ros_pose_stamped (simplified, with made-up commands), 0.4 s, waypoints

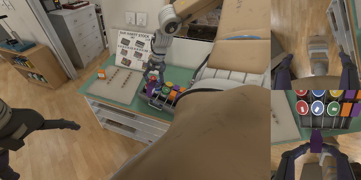R 267 -441 194, -2 14 -99, -99 -13 0, 29, tips 0 -23 146, 0 23 146. L 281 23 311, 0 0 -100, 0 -100 0, 126, tips 0 75 146, 0 -74 147. Base. Head -50 48. Camera 69 -65 610, 43 -51 -75, -77 -64 0
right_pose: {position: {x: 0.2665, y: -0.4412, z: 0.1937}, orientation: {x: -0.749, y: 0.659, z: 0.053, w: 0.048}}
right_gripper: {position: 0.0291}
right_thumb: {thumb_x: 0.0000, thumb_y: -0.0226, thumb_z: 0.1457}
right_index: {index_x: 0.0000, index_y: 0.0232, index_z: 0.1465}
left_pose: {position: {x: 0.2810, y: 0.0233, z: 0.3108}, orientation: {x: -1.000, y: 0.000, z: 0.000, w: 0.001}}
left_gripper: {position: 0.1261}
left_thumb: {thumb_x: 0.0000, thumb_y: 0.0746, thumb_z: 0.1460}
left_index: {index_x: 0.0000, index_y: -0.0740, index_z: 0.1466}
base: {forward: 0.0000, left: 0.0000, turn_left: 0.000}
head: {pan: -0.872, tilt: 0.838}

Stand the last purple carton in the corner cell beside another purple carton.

right_pose: {position: {x: 0.2679, y: -0.4409, z: 0.1938}, orientation: {x: -0.746, y: 0.662, z: 0.054, w: 0.049}}
right_gripper: {position: 0.0143}
right_thumb: {thumb_x: 0.0000, thumb_y: -0.0137, thumb_z: 0.1437}
right_index: {index_x: 0.0000, index_y: 0.0108, index_z: 0.1431}
left_pose: {position: {x: 0.2822, y: 0.0238, z: 0.3106}, orientation: {x: -1.000, y: 0.000, z: 0.001, w: 0.000}}
base: {forward: -0.0944, left: -0.0391, turn_left: -0.002}
